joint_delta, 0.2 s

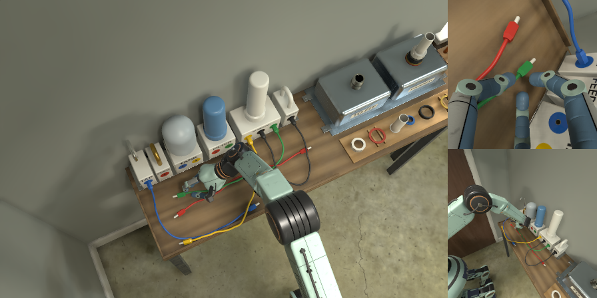R joints 3 45 85 -119 -52 114, 577 143 41, 13 68 -72, 92 19 34, 22, tips 0 -19 147, 16 9 147, -16 10 146. Torso joints 235. Base. Camera 173 210 1414, 33 -16 -93, -44 -90 -1

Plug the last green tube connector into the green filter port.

R487515491510512498494t500502500i498499500m502498500 B500500500
